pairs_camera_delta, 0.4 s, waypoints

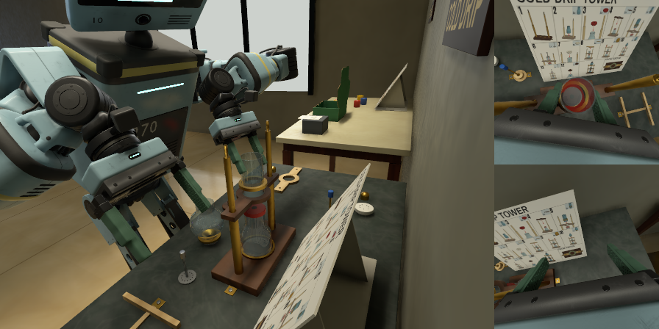R -100 84 378, 62 79 -2, -50 37 -78, 110. L 12 0 639, 42 90 -11, -77 29 -56, 54. Base. Camera 519, -7 -92 -39

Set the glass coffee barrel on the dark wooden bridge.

R: position x=+0 y=+0 z=+0 | L: position x=+1 y=+9 z=+4 grip=-10
